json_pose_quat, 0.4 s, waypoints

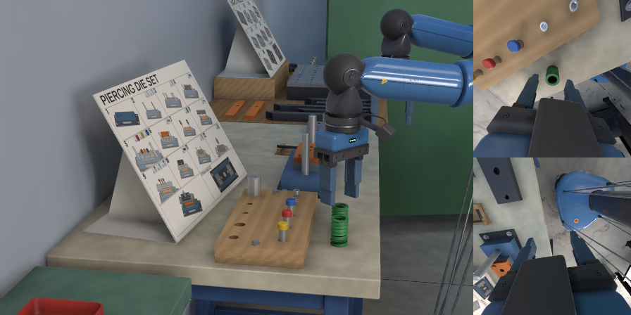R 280 -120 113, 0 0 -100, -99 11 0, 70. L 442 314 73, 0 0 -100, -75 -67 0, 54. Base. Camera 579 1573 513, 4 -96 -28, -100 -4 -1
{"right": {"position": [0.280, -0.120, 0.113], "rotation": [0.001, -0.669, 0.744, -0.001], "gripper": 0.070}, "left": {"position": [0.442, 0.314, 0.073], "rotation": [0.000, 0.913, -0.409, 0.000], "gripper": 0.054}, "base": [0.000, 0.000, 0.000]}

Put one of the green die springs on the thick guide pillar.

{"left": {"position": [0.441, 0.314, 0.029]}}
